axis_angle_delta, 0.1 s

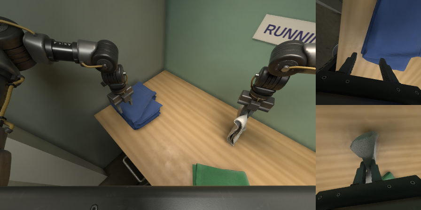R 436 -423 1029, -8 -10 -99, -57 -81 13, 14. L 499 171 1011, 0 0 -100, 76 -65 0, 60. Base. Head 0 52. Camera 126 0 1495, 62 0 -78, 0 -100 0

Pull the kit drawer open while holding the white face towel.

right position: -0.7 -0.9 2.3; rotation: 0.83 -0.55 0.00 2.8; gripper: 0.8
left position: 0.0 0.0 0.0
base: 0.0 0.0 0.0
